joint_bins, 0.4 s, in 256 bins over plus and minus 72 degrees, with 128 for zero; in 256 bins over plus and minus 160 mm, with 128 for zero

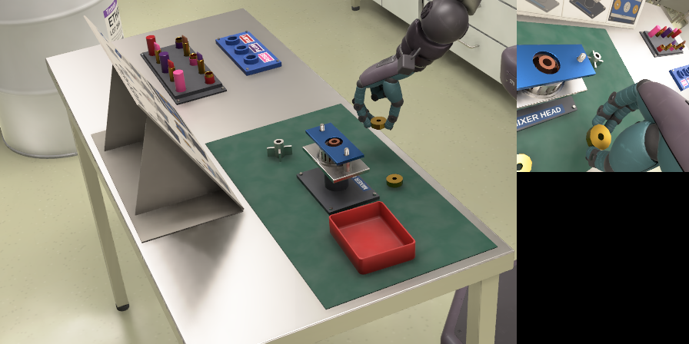R joints -19 15 -10 126 -59 35 111, 448 -27 97, 1 0 -100, 61 -79 1, 23, tips 15 28 124, 23 66 125, 6 66 125, -10 43 56, -22 41 51. Torso joints 671. Base. Camera 1104 1179 903, -27 -79 -55, -92 38 -10

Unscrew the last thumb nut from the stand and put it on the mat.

123 148 127 129 116 125 162 20 128 128 128 128 128 128 128 128 128 128 128 128 128 128 128 128 128 128 128
